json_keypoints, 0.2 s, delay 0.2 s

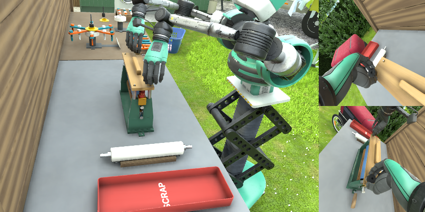R 556 -147 238, 2 -1 -100, 28 96 0, 24, tips 15 28 124, 21 67 126, 4 67 125, -12 61 122, -27 62 109. L 559 152 239, 0 -1 -100, -46 -89 1, 24, tips 14 -29 124, 21 -67 125, 4 -68 125, -12 -62 122, -28 -65 110. Base. Camera 742 957 664, -23 -80 -55, -97 22 8
{"right": {"points": [553.5, -145.7, 357.9, 549.6, -167.6, 238.0, 561.7, -125.6, 237.9], "thumb": [14.7, 28.4, 123.9], "index": [21.1, 67.3, 125.8], "middle": [3.5, 67.1, 125.4], "ring": [-12.5, 61.3, 121.9], "little": [-27.2, 62.5, 109.2]}, "left": {"points": [559.7, 152.7, 358.9, 549.3, 132.1, 239.1, 569.3, 171.1, 238.7], "thumb": [13.8, -28.7, 124.1], "index": [21.0, -67.3, 125.0], "middle": [4.2, -67.9, 124.8], "ring": [-12.3, -62.5, 121.8], "little": [-28.0, -64.5, 109.5]}, "base": [0.0, 0.0, 0.000]}

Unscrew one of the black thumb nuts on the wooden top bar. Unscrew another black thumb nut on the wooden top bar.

{"right": {"points": [551.8, -147.3, 358.6, 558.7, -161.1, 238.7, 550.0, -133.9, 238.5], "thumb": [17.5, 44.0, 119.6], "index": [20.8, 54.5, 121.6], "middle": [4.0, 60.0, 123.2], "ring": [-12.5, 62.1, 121.9], "little": [-27.1, 62.4, 109.2]}, "left": {"points": [559.8, 151.7, 360.5, 561.7, 137.6, 240.4, 558.1, 166.7, 240.5], "thumb": [18.7, -46.5, 119.1], "index": [20.4, -58.0, 122.4], "middle": [4.7, -62.0, 123.0], "ring": [-12.4, -63.3, 121.8], "little": [-27.8, -65.1, 109.5]}}
